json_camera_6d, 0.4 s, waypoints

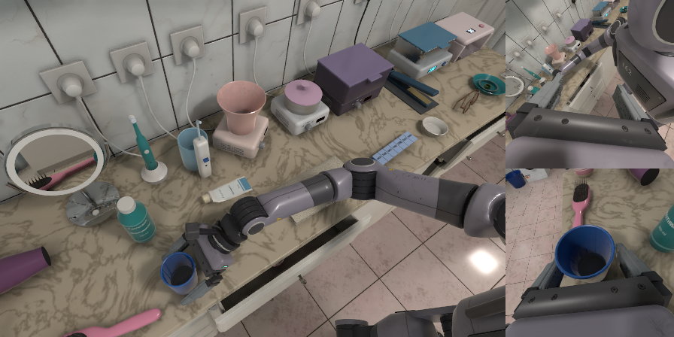R -158 232 630, -72 66 20, -52 -71 47, 94. L 202 249 148, 13 -39 91, 78 60 15, 94. Camera 701, 4 -57 -82
{"right": {"position": [-0.158, 0.232, 0.630], "rotation": [-0.458, -0.234, -0.858, -0.522, -0.710, 0.473], "gripper": 0.094}, "left": {"position": [0.202, 0.249, 0.148], "rotation": [0.608, -0.696, -0.384, 0.784, 0.603, 0.148], "gripper": 0.094}}

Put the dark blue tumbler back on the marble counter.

{"right": {"position": [-0.118, 0.187, 0.606], "rotation": [-0.459, -0.234, -0.857, -0.522, -0.710, 0.473], "gripper": 0.094}, "left": {"position": [0.203, 0.249, 0.148], "rotation": [0.608, -0.696, -0.383, 0.784, 0.603, 0.148], "gripper": 0.094}}
